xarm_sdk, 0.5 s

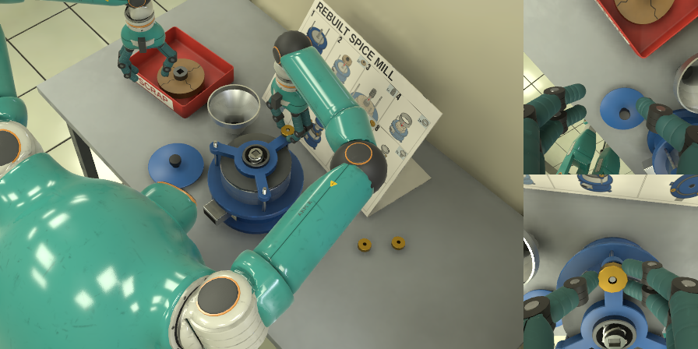R 517 -4 172, -1 0 -100, -18 -98 0, 22, tips 0 -20 146, 12 19 147, -12 19 147. L 440 318 203, 0 1 -100, 66 -76 0, 49, tips 0 34 145, 12 -32 147, -12 -32 146. Base. Camera -293 -529 1382, 46 34 -82, 60 -80 1
right.set_servo_cartesian([516.6, -4.0, 172.4, 179.9, 0.3, -10.4])
right.set_gripper_position(146)
right.move_thumb(0.0, -19.7, 145.6)
right.move_index(11.5, 18.8, 146.8)
right.move_middle(-11.5, 19.4, 146.7)
left.set_servo_cartesian([440.3, 318.2, 202.8, -180.0, -0.4, 40.9])
left.set_gripper_position(327)
left.move_thumb(0.0, 33.7, 145.5)
left.move_index(11.5, -32.1, 146.7)
left.move_middle(-11.5, -31.9, 146.3)
base.move(0.0, 0.0, 0.0)

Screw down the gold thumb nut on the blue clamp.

right.set_servo_cartesian([516.5, -5.0, 172.5, 180.0, 0.3, 20.6])
right.set_gripper_position(223)
right.move_thumb(0.0, -25.2, 145.7)
right.move_index(11.5, 24.9, 146.8)
right.move_middle(-11.5, 25.6, 146.7)
left.set_servo_cartesian([440.5, 318.1, 202.7, -179.9, -0.4, 40.9])
left.set_gripper_position(331)
left.move_thumb(0.0, 33.8, 145.4)
left.move_index(11.5, -32.1, 146.2)
left.move_middle(-11.5, -32.3, 146.3)
base.move(-0.1, 0.1, 0.0)
